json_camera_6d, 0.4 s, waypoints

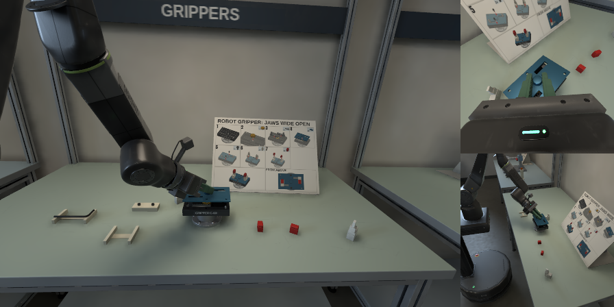R -69 103 608, 53 36 76, 74 23 -63, 19. Base. Camera 396, 4 -95 -32
{"arm": {"position": [-0.069, 0.103, 0.608], "rotation": [0.408, -0.902, 0.143, 0.740, 0.235, -0.630], "gripper": 0.019}, "base": [0.000, 0.000, 0.000]}

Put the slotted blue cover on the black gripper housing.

{"arm": {"position": [-0.069, 0.112, 0.611], "rotation": [0.406, -0.902, 0.149, 0.742, 0.230, -0.629], "gripper": 0.000}, "base": [0.000, 0.000, 0.000]}
